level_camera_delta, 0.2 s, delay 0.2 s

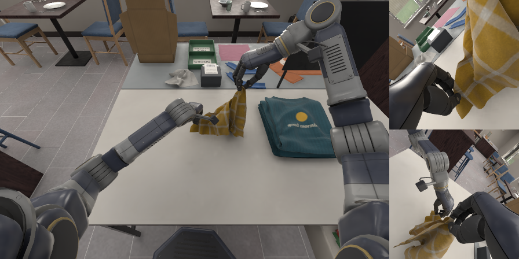R 161 333 437, -14 99 1, -99 -14 8, 0, tips 16 46 122, 21 60 126, 4 56 124, -12 53 122, -28 54 109. L 10 544 466, 4 99 12, -29 12 -95, 0, tips 17 -44 121, 21 -59 125, 4 -57 125, -13 -54 122, -28 -56 109. Base. Head 5 52. Camera 1430, 0 79 61, 100 0 0

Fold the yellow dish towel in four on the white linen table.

R503499488500499500501t501513494i499487496m501497498r500500500l500500500 L470459518505507499500t500488495i499512496m500504499r500501500l500500500 B500500500
